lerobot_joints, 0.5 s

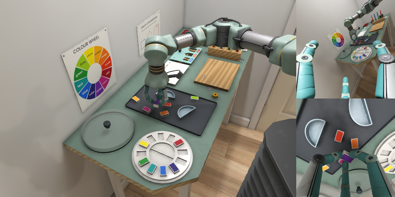R joints 70 67 -70 96 -134 111 104, 469 -435 868, 1 0 -100, 36 93 1, 20, tips 0 -18 145, 17 9 146, -15 8 146. L joints 22 40 -7 125 -92 68 -147, 425 106 1051, 23 -97 -7, -97 -22 -4, 142, tips 0 82 147, 71 -41 147, -71 -41 147. Torso joints 328. Base. Camera 476 229 1460, 4 -75 -66, -100 0 -6
{"right_j1.pos": 69.5, "right_j2.pos": 66.6, "right_j3.pos": -70.2, "right_j4.pos": 96.4, "right_j5.pos": -134.1, "right_j6.pos": 110.8, "right_j7.pos": 103.8, "right_grip.pos": 14, "right_thumb_x.pos": 0.0, "right_thumb_y.pos": -17.9, "right_thumb_z.pos": 145.3, "right_index_x.pos": 16.8, "right_index_y.pos": 9.1, "right_index_z.pos": 145.7, "right_middle_x.pos": -15.4, "right_middle_y.pos": 7.9, "right_middle_z.pos": 145.9, "left_j1.pos": 22.0, "left_j2.pos": 39.6, "left_j3.pos": -7.3, "left_j4.pos": 125.0, "left_j5.pos": -91.9, "left_j6.pos": 68.5, "left_j7.pos": -146.8, "left_grip.pos": 100, "left_thumb_x.pos": 0.0, "left_thumb_y.pos": 82.0, "left_thumb_z.pos": 146.6, "left_index_x.pos": 71.1, "left_index_y.pos": -41.0, "left_index_z.pos": 146.5, "left_middle_x.pos": -71.1, "left_middle_y.pos": -41.1, "left_middle_z.pos": 146.5, "t1.pos": 327.9, "forward.pos": 0.0, "left.pos": 0.0, "turn_left.pos": 0.0}

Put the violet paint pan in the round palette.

{"right_j1.pos": 72.0, "right_j2.pos": 60.3, "right_j3.pos": -74.7, "right_j4.pos": 116.5, "right_j5.pos": -135.5, "right_j6.pos": 111.2, "right_j7.pos": 88.8, "right_grip.pos": 4, "right_thumb_x.pos": 0.0, "right_thumb_y.pos": -12.6, "right_thumb_z.pos": 142.8, "right_index_x.pos": 5.8, "right_index_y.pos": 7.1, "right_index_z.pos": 140.7, "right_middle_x.pos": -3.4, "right_middle_y.pos": 3.9, "right_middle_z.pos": 140.0, "left_j1.pos": 22.0, "left_j2.pos": 39.6, "left_j3.pos": -7.3, "left_j4.pos": 125.0, "left_j5.pos": -92.0, "left_j6.pos": 68.5, "left_j7.pos": -146.8, "left_grip.pos": 100, "left_thumb_x.pos": 0.0, "left_thumb_y.pos": 82.0, "left_thumb_z.pos": 146.6, "left_index_x.pos": 71.1, "left_index_y.pos": -41.0, "left_index_z.pos": 146.5, "left_middle_x.pos": -71.1, "left_middle_y.pos": -41.1, "left_middle_z.pos": 146.5, "t1.pos": 327.9, "forward.pos": -0.1, "left.pos": 0.1, "turn_left.pos": 0.0}
